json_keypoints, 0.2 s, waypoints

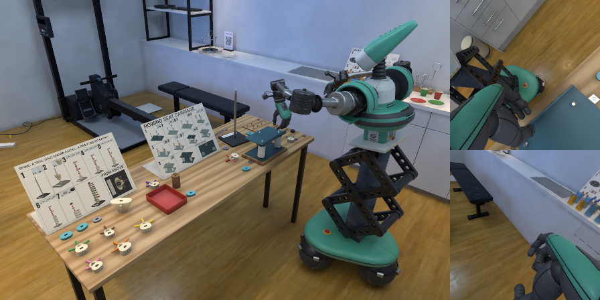R 546 -363 169, 27 22 -94, 64 -77 1, 34, tips 16 13 110, 15 80 110, 6 44 74, -10 40 66, -21 39 60. L 399 324 205, 39 -6 -92, 92 1 39, 16, tips 15 -32 125, 21 -62 125, 4 -62 126, -12 -63 121, -28 -65 109. Base. Camera -592 1580 940, 65 -58 -49, -66 -75 1
{"right": {"points": [514.2, -388.9, 281.4, 529.3, -342.2, 168.6, 563.7, -383.7, 168.9], "thumb": [15.5, 12.9, 109.7], "index": [15.2, 80.0, 110.3], "middle": [6.1, 43.8, 74.5], "ring": [-10.0, 40.0, 65.9], "little": [-21.0, 39.3, 59.6]}, "left": {"points": [352.3, 331.7, 315.5, 415.0, 324.1, 211.9, 382.0, 323.8, 198.1], "thumb": [14.8, -31.6, 124.6], "index": [21.0, -62.0, 125.1], "middle": [3.9, -62.4, 125.6], "ring": [-12.3, -62.6, 121.3], "little": [-28.0, -64.5, 109.4]}, "base": [0.0, 0.0, 0.000]}

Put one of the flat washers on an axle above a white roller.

{"right": {"points": [514.1, -389.0, 281.4, 529.2, -342.3, 168.7, 563.7, -383.8, 169.0], "thumb": [15.6, 13.0, 109.7], "index": [15.2, 79.9, 110.2], "middle": [6.3, 43.7, 74.8], "ring": [-10.0, 40.1, 65.2], "little": [-21.5, 39.3, 58.9]}, "left": {"points": [352.2, 331.8, 315.4, 416.7, 324.2, 212.6, 380.3, 323.9, 197.4], "thumb": [14.8, -25.6, 125.6], "index": [20.5, -69.6, 127.1], "middle": [3.9, -58.4, 122.1], "ring": [-12.3, -60.7, 120.4], "little": [-28.0, -64.6, 109.3]}, "base": [0.2, -0.2, 0.001]}
